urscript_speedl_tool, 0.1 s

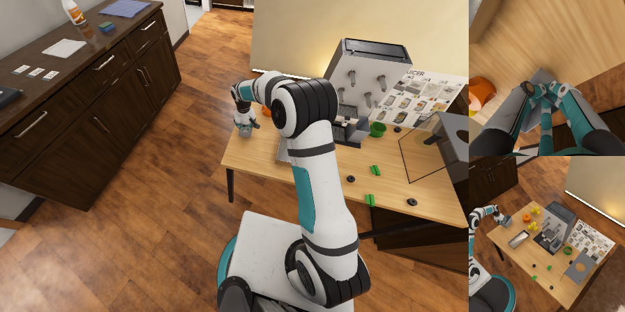R 61 705 612, 12 99 10, -94 8 33, 4, tips 0 -8 146, 8 -2 147, 5 8 147, -9 10 145, -12 -3 145. Base. Head 16 58. Camera 815, 0 85 53, 100 0 0

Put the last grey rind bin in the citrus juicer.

speedl(in_tool([-0.004, -0.010, -0.057, 0.00, 0.00, 0.00]), a=5)
rq_move(233)
set_thumb([0.000, 0.028, -0.027])
set_index([-0.027, 0.008, -0.034])
set_middle([-0.018, -0.024, -0.039])
set_ring([0.019, -0.023, -0.033])
set_little([0.028, 0.005, -0.033])
set_base([0.000, 0.000, 0.00])
set_head([0.00, 0.00])
